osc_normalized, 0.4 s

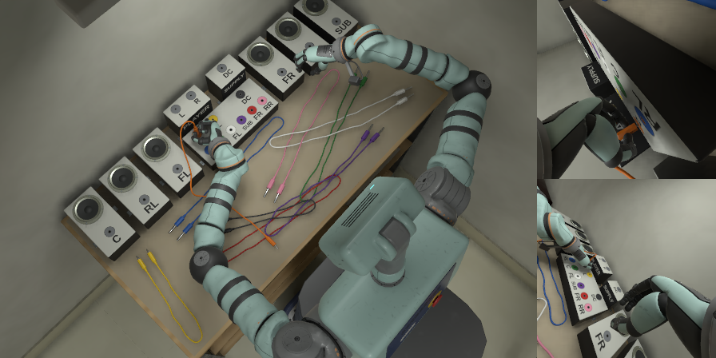R 560 -315 228, 22 13 -97, 84 48 25, 23, tips 13 22 105, 18 57 105, 4 57 105. L 725 -27 62, 83 40 -40, -41 91 5, 3, tips 11 -29 90, 15 -52 92, 5 -38 53. Base. Camera 134 289 1421, 23 -25 -94, -73 -68 0

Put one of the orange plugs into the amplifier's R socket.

[0.000, 0.000, 0.000, 0.000, 0.000, 0.000, 0.44, 0.000, 0.000, 0.000, 0.000, 0.000, 0.000, 0.000, 0.000, 0.000, 0.008, 0.000, 0.085, -0.009, 0.012, -0.001, 0.73, 0.013, 0.043, 0.001, -0.004, -0.015, 0.000, 0.000, 0.003, 0.041, 0.000, 0.000, 0.000]
